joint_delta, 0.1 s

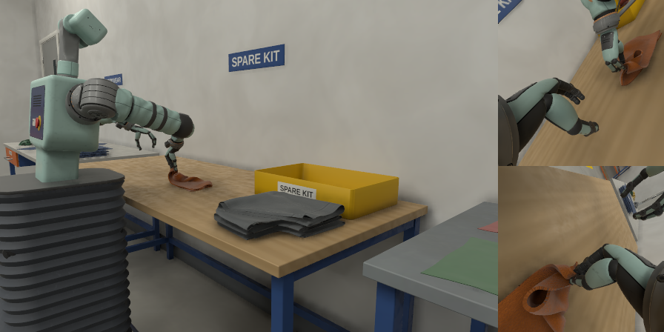R joints 80 12 -69 67 97 -67 -15, 495 130 69, 18 -13 -98, -10 98 -15, 0, tips 14 30 105, 18 43 106, 5 41 105. L joints 9 73 -2 128 80 -65 36, 441 302 161, 16 -7 -98, -89 42 -17, 49, tips 13 -9 104, 18 -70 105, 4 -70 105. Torso joints 249. Base. Camera -288 -1369 349, 63 76 -16, 77 -63 0

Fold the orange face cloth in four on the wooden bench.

R493470492467484509470500t503536481i498477488m499489493 L500500500500500500500501t500500500i500500500m500500500 B500500500
